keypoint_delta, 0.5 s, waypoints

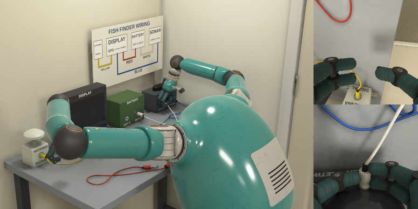R 48 832 2205, -25 97 6, -58 -10 -81, 8, tips 0 -14 129, 12 11 131, -12 11 131. L -323 770 1502, -4 96 26, -64 18 -75, 25, tips 0 21 130, 12 -21 131, -12 -20 130. Base. Camera 869, 0 35 94, 100 -1 0

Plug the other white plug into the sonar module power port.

R498499503496499496501500503t500498500m500500500 L500500500503499504497501497t500500500i500500499m500499500 B500500500
